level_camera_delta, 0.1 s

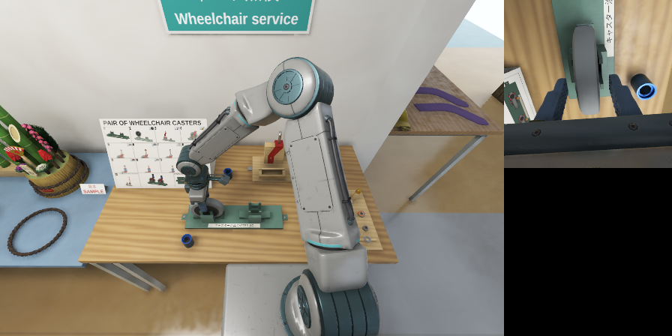R -168 682 398, 0 100 0, 0 0 -100, 50. Base. Head 0 51. Camera 799, 0 78 63, 100 0 0

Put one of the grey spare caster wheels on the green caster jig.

R500496500500500500500 B500500500
